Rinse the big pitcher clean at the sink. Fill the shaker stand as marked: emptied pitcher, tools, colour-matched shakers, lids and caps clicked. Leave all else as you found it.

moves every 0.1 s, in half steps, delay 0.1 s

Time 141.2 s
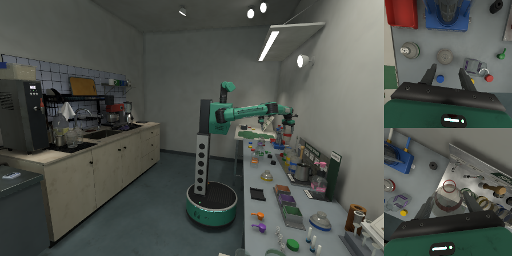C512 R738588659519598508535501406076e657525593 L718601756519598492461500408058e648558831

hold
hold
hold
hold
R497544499 L497540499
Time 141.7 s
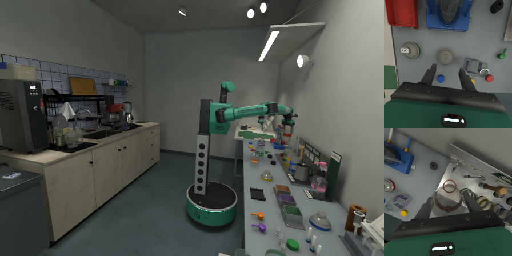C512 R738588659519598507535501406076e657525593 L718601756519598492461500408058e648558831

R497590499 L497580499
R497612499 L497592497
R499600498 L497578499
R497582497 L496560499
R496560499 L496542499
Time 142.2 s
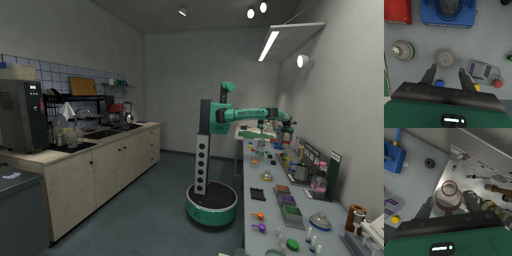C512 R738608659519598507535501406076e659536593 L718618756519598491461500408058e647561831

R497538499 L497526499
R497524499 L497518499
R499510498
L497500499
R495498498 L497498499
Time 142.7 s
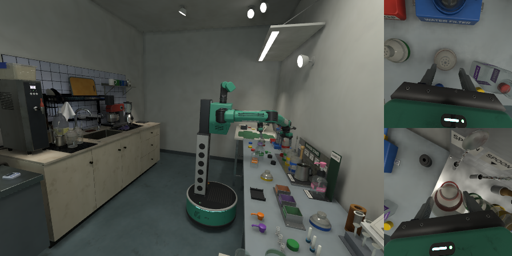C512 R738619660519598508535501406076e660542594 L718626756519598491461500408058e647563831

hold
hold
hold
R497516499 L513520502
R496532499 L524542502
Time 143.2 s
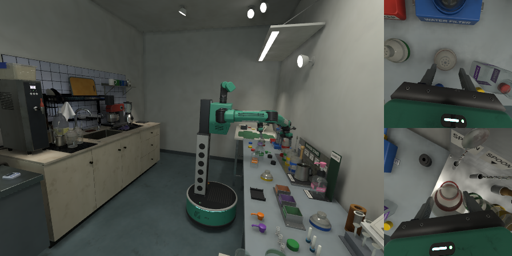C512 R738619659519598508535501406076e660542594 L718626756519598492461500408058e647563831

R496540499 L520552501
R497534499 L506544500
R495526498 L497530499
R495516498 L496518499
R497506499 L497506499
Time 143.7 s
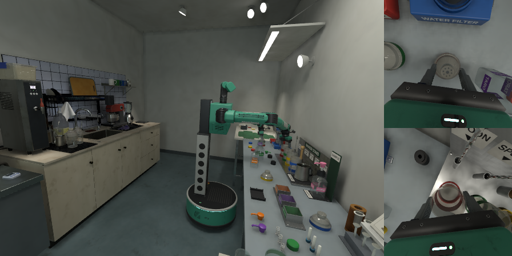C512 R738628660519598508535501406076e660547595 L722637756519598492461500408058e649568829

L499502498
hold
hold
L497498499500500500464
R497500499
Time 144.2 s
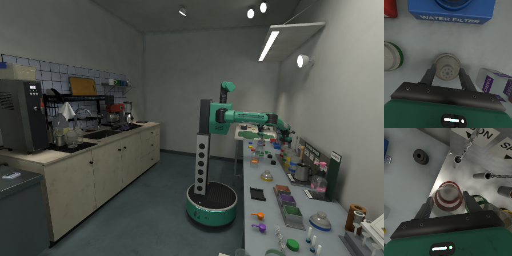C512 R738629660519598508534501406076e660547595 L722639756519598491461500408058e649568828

hold
hold
hold
hold
hold
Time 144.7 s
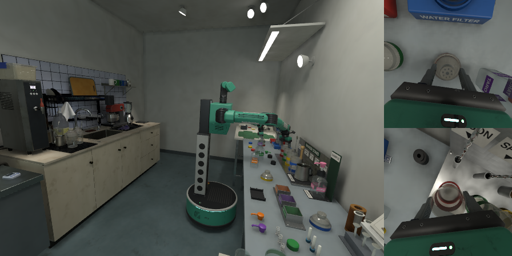C512 R738629660519598508534501406076e660547595 L722639756519598491461499408048e649568828

hold
hold
hold
R497500499500500500520 L498466501
R497496499 L498432501
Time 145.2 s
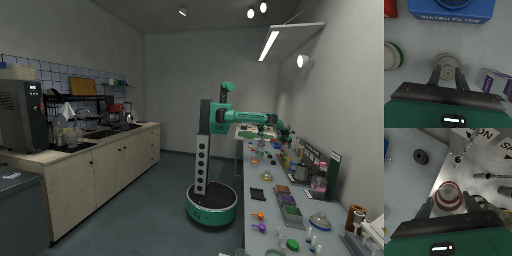C512 R738629660519598508534501406076e660547595 L722639756519598491461500408035e649568828

R497468499e501480504 L499408498e501488502
R494436496 L499402496e505474502
R486420484500504500500 L498394494e509468501
R471428466500510500500 L501392485
R451450441500516500500 L506408453500502500500
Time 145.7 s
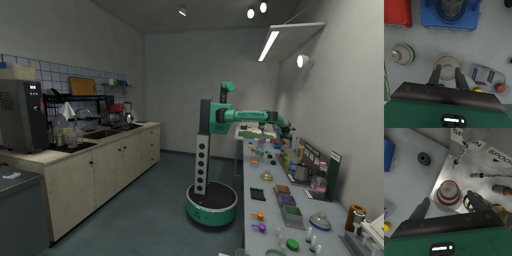C512 R737619658519598507534500406096e659540593 L722617756519598491461500408035e649562830

R435476421500520500462 L512428423
R429492411500520500500 L516452409
R427496410501520502500 L515468407
R425496412501518502500 L514480410
R425496412501518502500e440482424 L515484412499502498500
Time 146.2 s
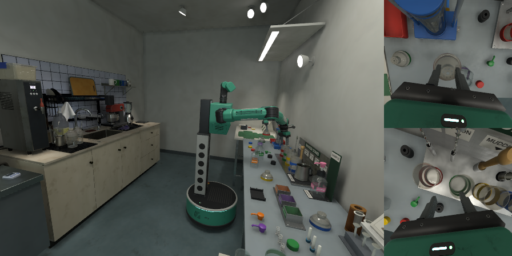C512 R722612639520598504518500402058e648532571 L725600738519598491460499408035e664565819

R425498412500520500500 L514488410
R425498412500520500500 L514492410e558508426
R425500412501518502500 L513494408500502500500
R427500410501518502500 L514494410
R425500412498518501500 L514498410
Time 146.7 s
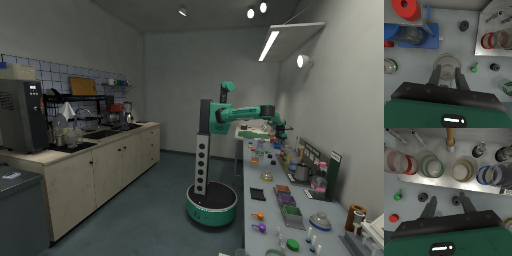C512 R703611616521598501501501400058e630528551 L730598715519598491459499409035e679568800

R425498412498520501500e418498445 L514498410
R425498412500520500500e413500449 L514498410
R426498414500518500500 L515498412499502498500
R426500414501518502500 L515498412
R428500413501520502500 L515498412
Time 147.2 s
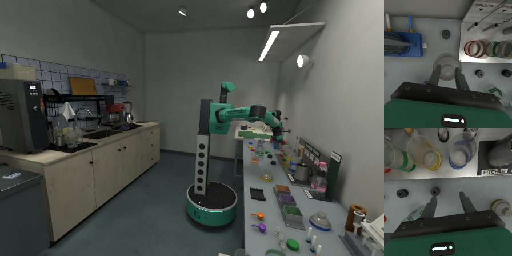C512 R684611593521598497484500401058e606528535 L734598691519598491458500409035e690570779

R428500413498520501500 L515498412
R426500414498518501500e396518472 L515496412
R427500416500518500500e394522479 L512498417499502498500e516486415
R426500414500520500500e389530483 L512498423
R426504414498520501500e394534490 L510496439
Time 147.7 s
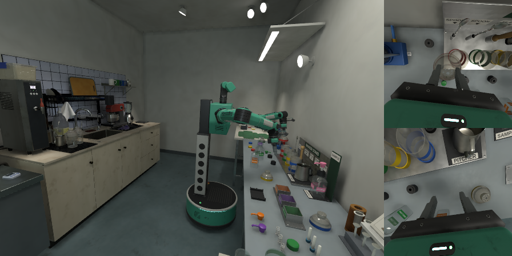C512 R666612569520598494467501406058e577534526 L739598667519598491457500410035e696569756

R427506416498520501500 L507498455
R431510423501518502500 L507498472
R438514429500518500500 L503498484
R448526438498516501500 L502498493
R457538452498514501500 L499498498
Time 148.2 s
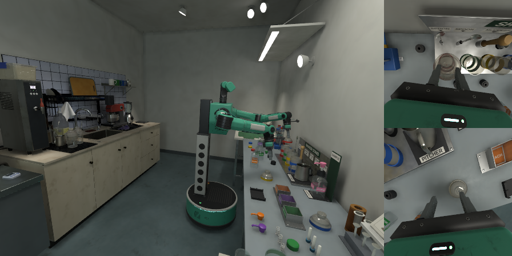C512 R648614547518598491451501413058e550545526 L741598656519598491457500410035e697567745

R476542475498510501500
R491540493498508501500
R501530502
R499520503500502500500 L499498503
R499508503
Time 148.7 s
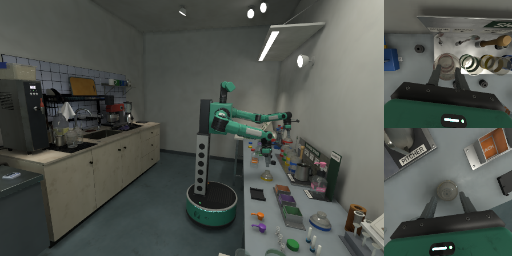C512 R642625541517598488444500417058e545547526 L741598655519598491457500410035e697567744

hold
hold
hold
hold
hold
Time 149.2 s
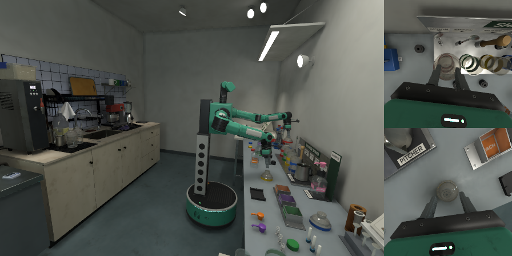C512 R642626541517598488443500418058e545547526 L741598655519598491457500410035e697567744

R499498504 L499498504
R500498506 L500498506
hold
R499496504 L498498505
hold
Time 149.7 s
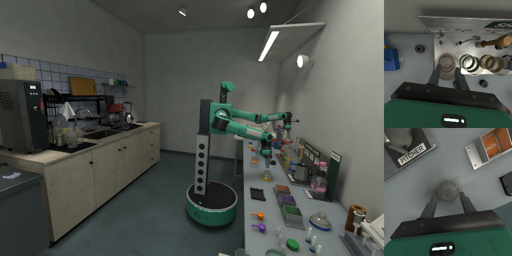C512 R643626541517598488443500418058e546547526 L741598655519598491457500410035e697567745

hold
R501524502 L489516506
R501550504 L483536511
R501556504 L483544511
R501544504 L488540509
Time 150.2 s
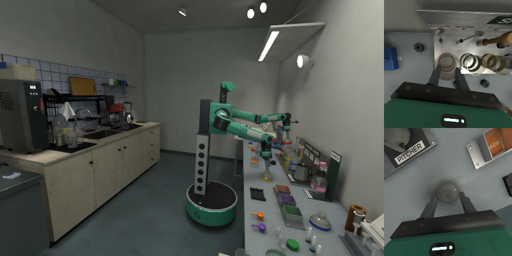C512 R643631541517598488443500418058e548547526 L739601656519598491457500410035e696569747

R501530502 L493534505
R501518502 L495532504
R499508503 L497528503
R499500503499500498464 L499524503
L497528503
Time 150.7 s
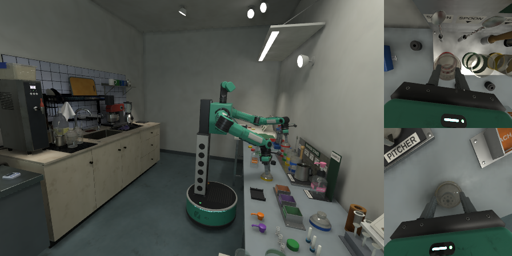C512 R644639542517598489443500418058e552547525 L738610657519598490457500410035e695574748

L496532501
R503500501
L497532503
L497532503
hold
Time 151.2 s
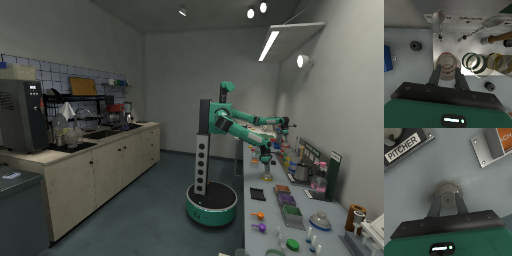C512 R643639542518598489443500418035e552547525 L738610657520597490457499410035e695575748

hold
hold
R500474500 L497522503
R500450500 L497510503
R501448502 L495500504
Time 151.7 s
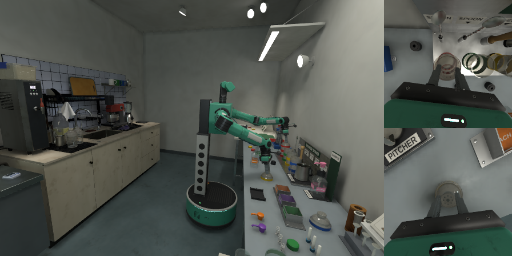C512 R643638542517598488443500418035e551547525 L738610657520597490457499410035e695575748

R498462505 L494488502
R499476503 L494480502
L496476501
L497484503
L499492503501500502500
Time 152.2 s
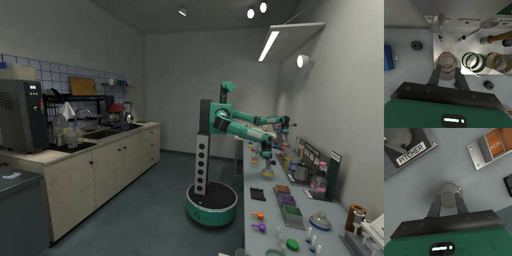C512 R644629541517598488443500418035e547547526 L738607657519598491457500410035e695573748

R499498503
hold
L497496503
hold
hold
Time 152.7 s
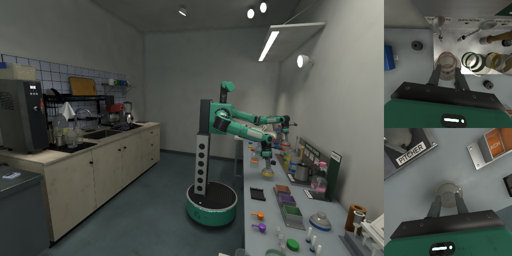C512 R644629541517598488443500418035e548547526 L738607657519598491457500410035e695573747

R499450503500498500500 L497512503
R501404504500494500500 L497522503e498506501
R512386515500492500500 L497520503
R527396526500490500500 L497508503500500500521
R552418543501490502500 L499504503
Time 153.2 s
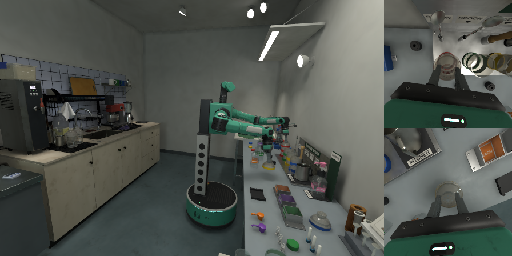C512 R645614542518598489446500416035e545547526 L738610657520598491457500410035e695574748

R573442554500488500500 L499498504501500502500
R581464560500488500500 L501470508
R577476559500490500500 L498444518
R572482559499490498500 L496450553500494500500
R572488559499490498500 L496476589500490500500
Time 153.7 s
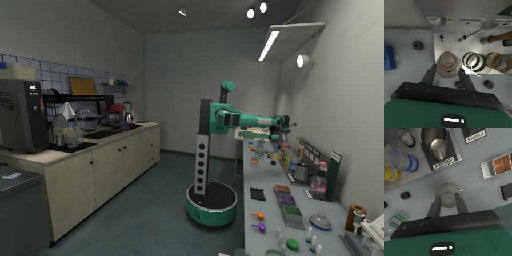C512 R662601555518598491455500411035e566539525 L738605658519598491457500410056e696572749

R575490560499490498500 L498498611498488501500
R576492562500490500500e599474519 L497506616498488501500e481504599
R575496560500490500500e596476525 L497510616501488502500
R574496558499490498500e594478530 L497510614503488501500
R574498556499490498500 L497510614500488500500
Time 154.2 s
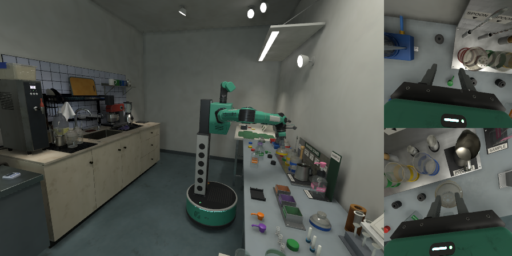C512 R682599571519598493463500407035e591532529 L738603685520598492466499406056e691572773

R574496556499490498500 L497510614500488500500
R574496558500490500500 L497510616500486500500
R574496558500492500500 L497510614500488500500
R574498558501492497500 L497510614501488502500
R574498558501490497500 L497510614501488502500e451482575
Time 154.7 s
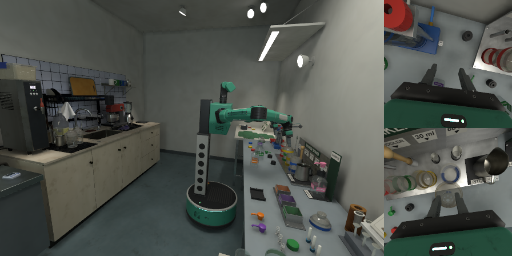C512 R702599586519598494471500404035e613530539 L737606715521598495477499403056e680573797

R571498555499490498500 L497510614500486500500
R568496552499492498500 L496510612500488500500
R556496543499492498500 L497510614502488499500
R541498532 L497508614502488499500
R526498520500496500500 L494510613500488500500
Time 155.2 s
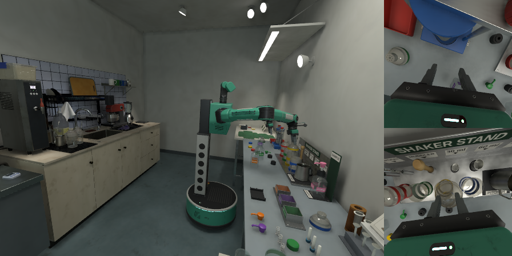C512 R720599600520598496479500402035e631530551 L737610745521598497488500401056e665568817

R515498512 L496510612500486500500
R506498506 L496512612500486500500
L495514610502488499500
R499498498 L495516608502488499500
L496518601500488500500
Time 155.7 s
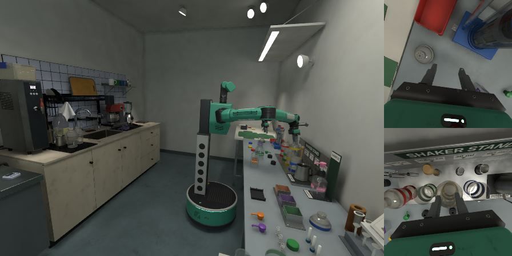C512 R725599604520598496481500402035e635531555 L736613774521598500500500400056e649561830

L497522591500488500500
L496528576500490500500
L497534546502494499500
L498538518502496499500
L496532501
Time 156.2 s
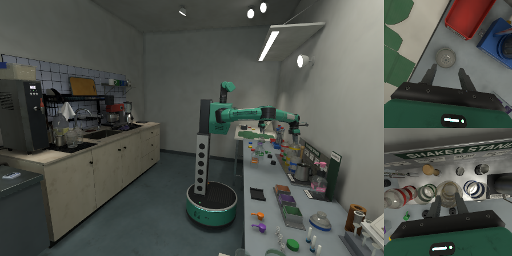C512 R725599603520598496481500402035e635531555 L736621796521598501509500400056e641557835

L497518499500498500500
L497508497
hold
hold
hold
